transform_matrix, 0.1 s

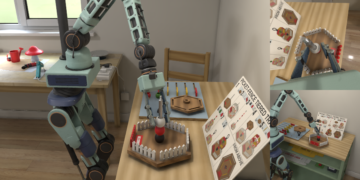R 449 -366 137, 24 -48 -85, -90 -43 -1, 53. Base. Camera 446 -1336 701, -9 91 -41, 100 9 -2
matrix: 0.361 -0.901 0.239 0.449 -0.764 -0.433 -0.478 -0.366 0.535 -0.010 -0.845 0.137; gripper: 0.053
base: 0.000 0.000 0.000

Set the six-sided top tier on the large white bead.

matrix: 0.359 -0.903 0.235 0.447 -0.775 -0.429 -0.465 -0.347 0.521 -0.015 -0.854 0.159
